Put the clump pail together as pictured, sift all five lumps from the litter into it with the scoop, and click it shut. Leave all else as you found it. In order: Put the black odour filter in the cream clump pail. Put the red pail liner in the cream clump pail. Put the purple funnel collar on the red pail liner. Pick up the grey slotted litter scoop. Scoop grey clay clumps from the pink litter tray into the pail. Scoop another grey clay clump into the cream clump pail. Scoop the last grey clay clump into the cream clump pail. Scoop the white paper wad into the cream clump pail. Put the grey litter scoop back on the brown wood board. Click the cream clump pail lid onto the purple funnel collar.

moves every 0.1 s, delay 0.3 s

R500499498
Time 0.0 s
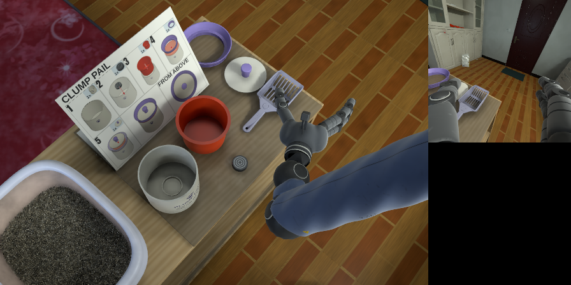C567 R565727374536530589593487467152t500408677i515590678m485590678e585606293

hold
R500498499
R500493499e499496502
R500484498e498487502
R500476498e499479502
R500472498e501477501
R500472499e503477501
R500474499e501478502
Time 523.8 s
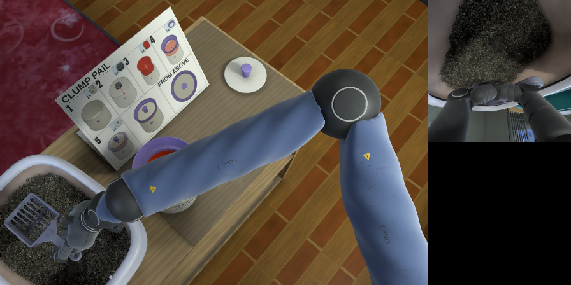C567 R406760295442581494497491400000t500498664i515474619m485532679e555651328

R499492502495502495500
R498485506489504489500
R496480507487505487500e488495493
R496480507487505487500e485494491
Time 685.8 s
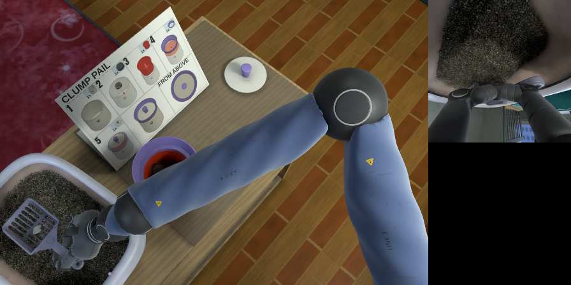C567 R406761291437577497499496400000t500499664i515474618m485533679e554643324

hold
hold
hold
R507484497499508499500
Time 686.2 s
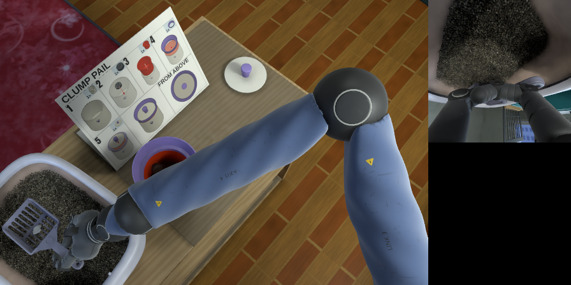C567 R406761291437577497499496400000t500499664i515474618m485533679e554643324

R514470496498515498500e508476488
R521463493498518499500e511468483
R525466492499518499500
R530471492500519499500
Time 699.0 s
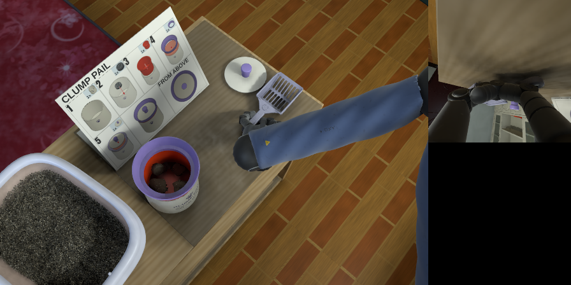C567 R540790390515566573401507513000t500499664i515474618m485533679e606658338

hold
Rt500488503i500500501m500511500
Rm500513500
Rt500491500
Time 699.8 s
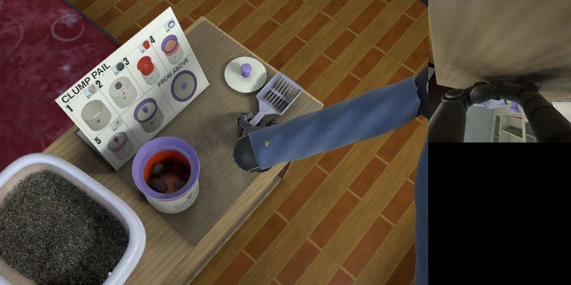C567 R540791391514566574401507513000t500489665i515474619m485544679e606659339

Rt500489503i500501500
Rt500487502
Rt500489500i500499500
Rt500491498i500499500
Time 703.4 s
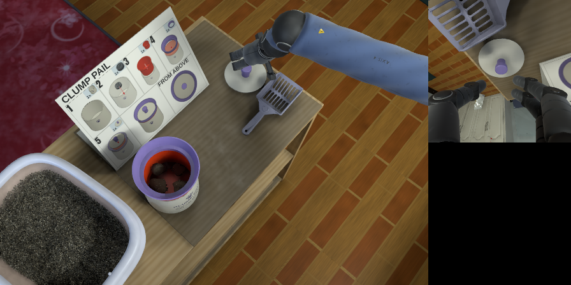C567 R530768433486589544404500471056t500460676i515538678m485538678e634674339

R499519499
R499516498e500518504
R500515498e500519504
R500509499
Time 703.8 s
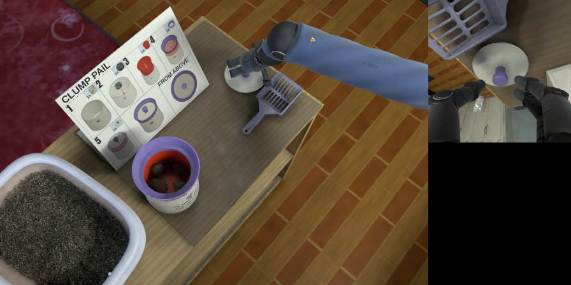C567 R529778434486589544404500471057t500459677i515539678m485539678e633678340

R500502499
hold
hold
R500498499
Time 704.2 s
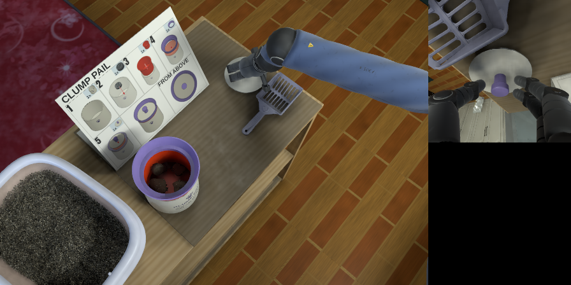C567 R529783434486589544404500471057t500459677i515539678m485539678e633683341

hold
hold
R500498499
hold
hold
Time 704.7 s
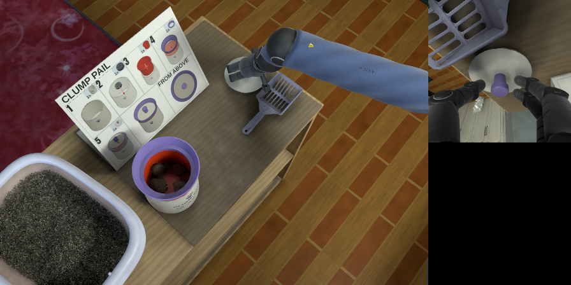C567 R529783434486589544404500471057t500459677i515539678m485539678e633683341

Rt500504500i500497501m500497500
Rt500512500i500489501m500488500
Rt500512500i500488500m500488500
Rt500512500i500487500m500488500
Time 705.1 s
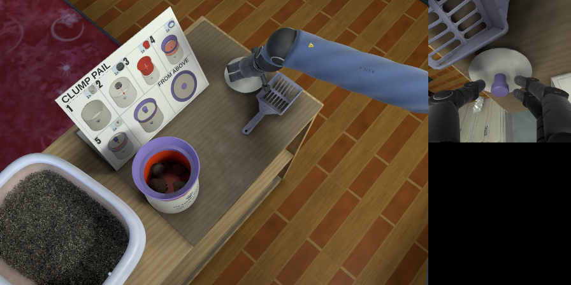C567 R529783434486589544404500471057t500459677i515539678m485539678e633683341

Rt500513500i500487500m500488500
Rt500502499i500498499m500498499
Rt500507497i500496498m500495498
Rt500515493i500492496m500488495
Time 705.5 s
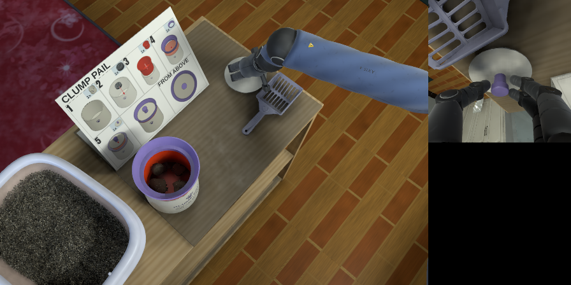C567 R529783434486589544404500471034t500471677i515528678m485528678e633683341

Rt500522491i500486495m500482494
R500497499t500519492m500482494
Rt500520492i500486495m500480493
Rt500515495i500490497m500483495
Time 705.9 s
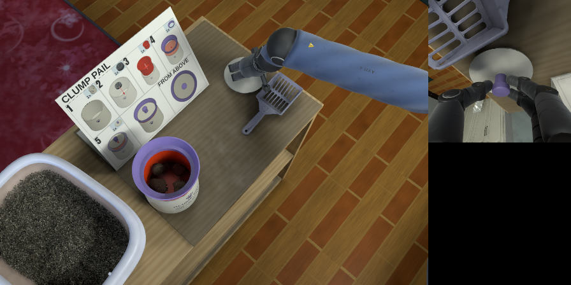C567 R529783434486589544404500471025t500476676i515521677m485526678e633683341

Rt500512496i500492498m500485496
hold
hold
hold
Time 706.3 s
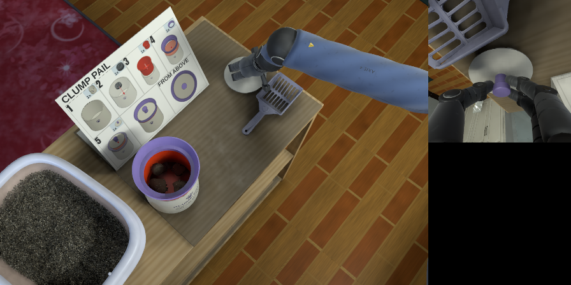C567 R529783434486589544404500471023t500477675i515520677m485526678e633683341

R500497498
hold
hold
hold
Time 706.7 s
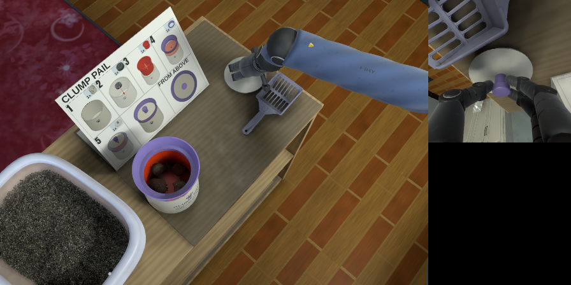C567 R529783434486589544404500471023t500477676i515520677m485526678e633683341

R500483498
R500468498
R499459497t500514495i500491497m500484495
R498461494t500513496i500492497m500485496e498485497
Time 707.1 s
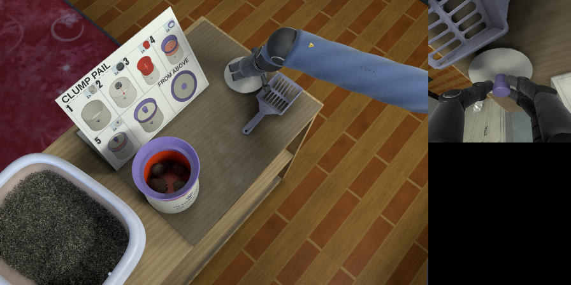C567 R529783434486589544404500471023t500477676i515520677m485526678e633683341

R493459488500499500500t500515494i500490496m500484494
R489458480500497500500t500518494i500488496m500482494
R485458473500496499500t500520492i500487495m500480493
R482458468500496499500e495482496
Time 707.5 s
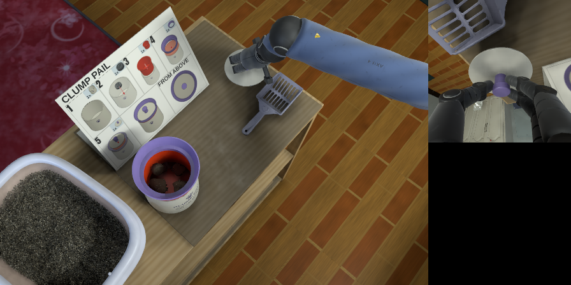C567 R529769433486588545404499471023t500477676i515520677m485525678e634678340

R480458466500496499500t500520492i500486495e495480495
R480458465500495500500m500480493e494482496
R479461464499495500500e493483496
R479465463499495500500
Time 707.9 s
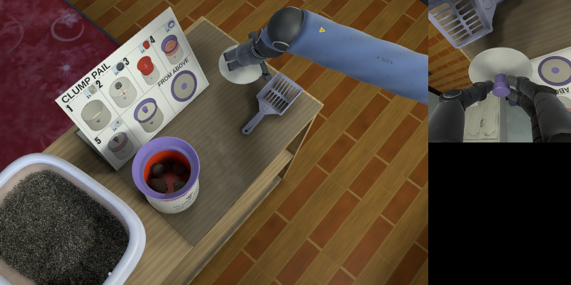C567 R523753424484588544406500466023t500477676i515520677m485525678e634671338

R477470461500494499500e491484496
R476476459500494499500e490476493
R474483456499493500500e490476493
R473489454499493500500e490485496
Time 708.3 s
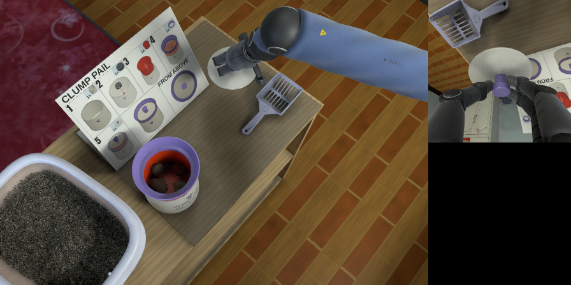C567 R514737410480588543408499460023t500477676i515519677m485525678e633663336

R473495453499493500500e489493499
R472498452500492500500e487495500
R472499452500492500500e486495501
R472500452499493500500e484495501
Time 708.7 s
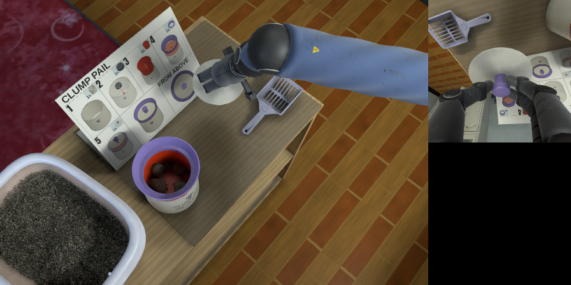C567 R503730392477588541413500451023t500477676i515519677m485525678e628653333

R473502454499493500500e483496501
R474503455499493500500e482497501
R476505457499494500500e482498502
R476506459500494500500e481498502
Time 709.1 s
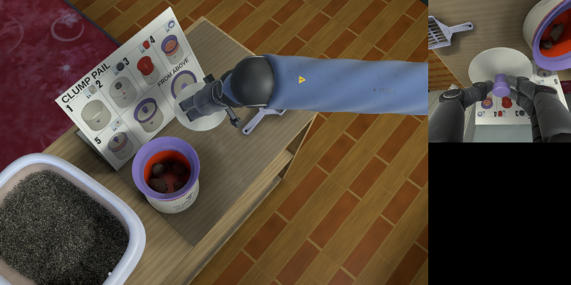C567 R490730371473588538419500442023t500477676i515519677m485525678e620649333

R476508459500494500500e480498502
R476508459499495500500e479498501
R477508460499495500500e478499501
R479508463500495500500e479500501
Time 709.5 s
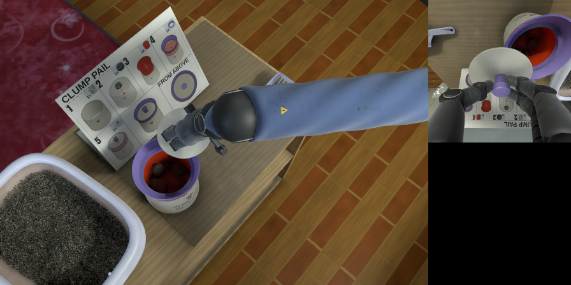C567 R479733354470588536424501435023t500477676i515519677m485525678e611646333

R486504476e487500501
R495500490
hold
hold
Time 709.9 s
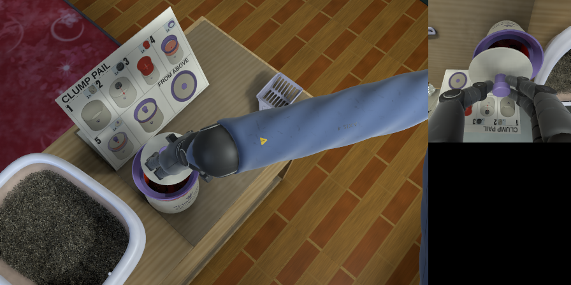C567 R470737338467588534429501430023t500477676i515519677m485525678e602645332

hold
hold
R500499498500499500500
hold
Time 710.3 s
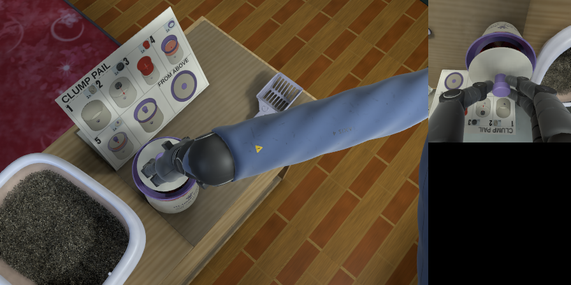C567 R469737338467588533429500430023t500477676i515519677m485525678e602645332

R500498499
hold
hold
hold
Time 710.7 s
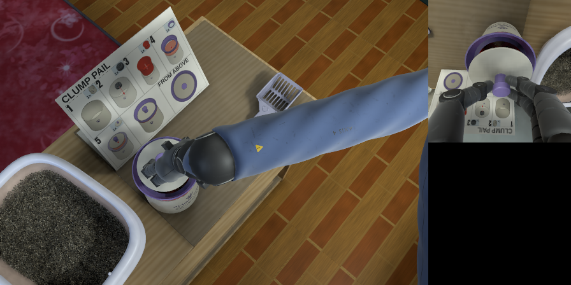C567 R469737337467588533430500429023t500477676i515519677m485525678e602645333

hold
hold
hold
hold
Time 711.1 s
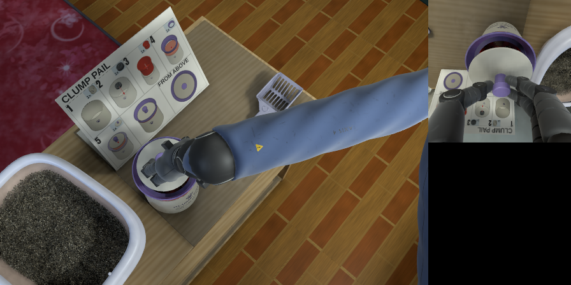C567 R469737338467588533430500429023t500477676i515519677m485525678e602645333

R501507500499500502500
R501515501497500503500
R501519502
R500518501498500501500
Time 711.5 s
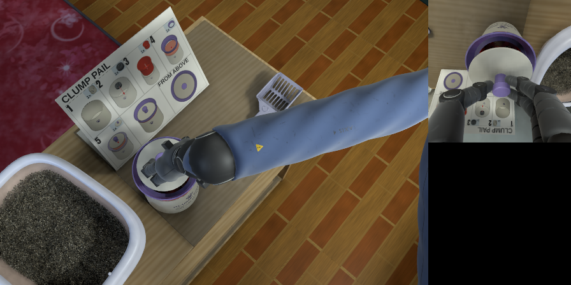C567 R469737338467588533430500429023t500477676i515519677m485525678e602645333

R499517498499500501500
R500517498e501509504
R501513499e501507503
R500509498
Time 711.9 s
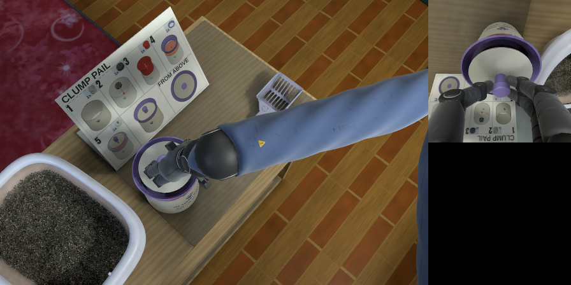C567 R469745339464589530430495429023t500477676i515519677m485525678e604652336

R500509499t500519493i500485494m500479492
R500509499
R500512499
R500514500
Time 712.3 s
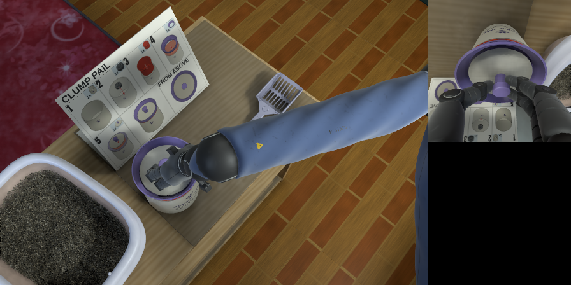C567 R470750338464588530430495429022t500477676i515519677m485525678e604654337

Rt500521491i500490497m500484496
hold
hold
R502506500
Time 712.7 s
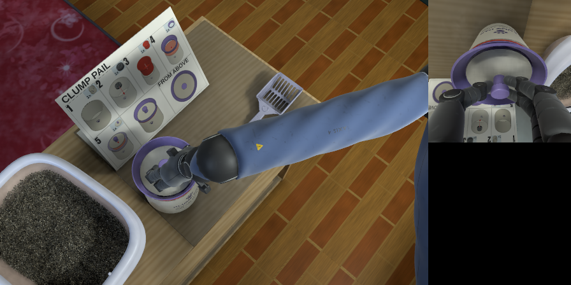C567 R469752338463588529430494429020t500477676i515516674m485522676e604655337

R502501500
R501496500
R501492499
R501492498
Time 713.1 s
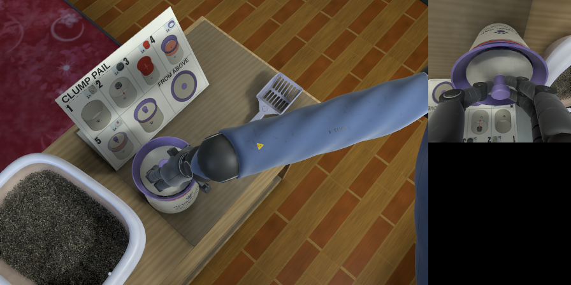C567 R469752338463588529430494429019t500479675i515518675m485523677e604656337

hold
Rt500519493i500488496m500481494
hold
hold
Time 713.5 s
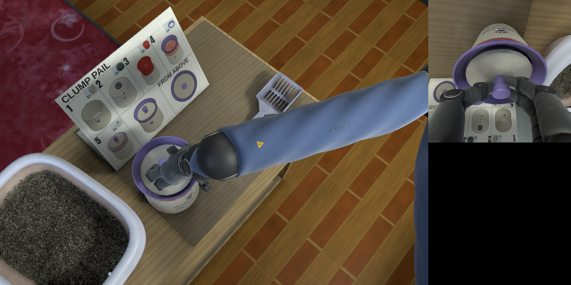C567 R469750338464588529430494429019t500479675i515518675m485524678e605654337

hold
R500499498
hold
hold
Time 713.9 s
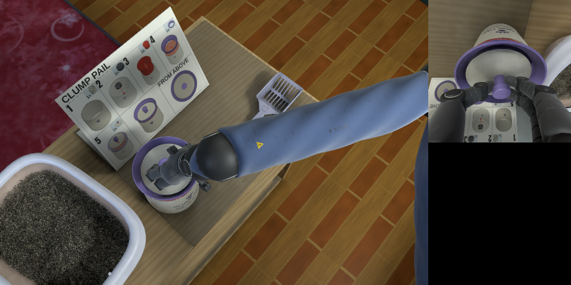C567 R469750338464588529430495429019t500480675i515518676m485525678e604654337

R500499499
hold
hold
hold
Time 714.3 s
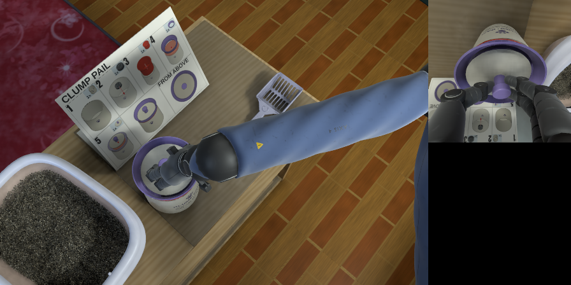C567 R469750338464588530430495429019t500480675i515518676m485525678e604654337

hold
hold
R500496498499500503500
R500494498497500506500
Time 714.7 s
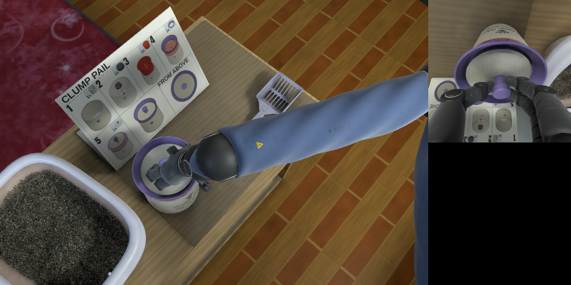C567 R470750338464588529430495429019t500480675i515518676m485525678e604654337

R501499499e515509503
R501507499
R499509498
R499508499
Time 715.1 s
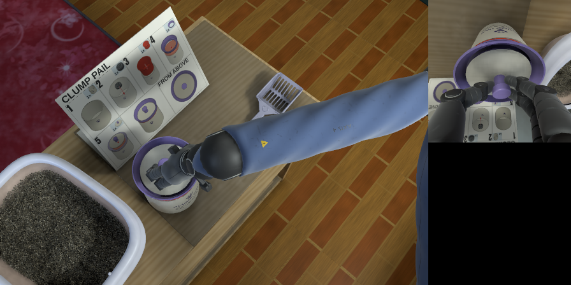C567 R470749338460587527430490430019t500480675i515518676m485525678e609657338

R500510499
R500513499
R500515500
R500518501
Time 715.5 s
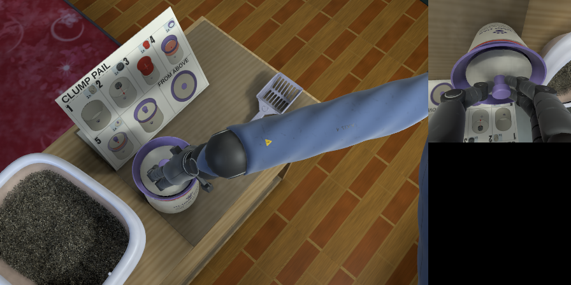C567 R469751338459587527430489429019t500480675i515518675m485524678e609658338

hold
hold
hold
R500513500
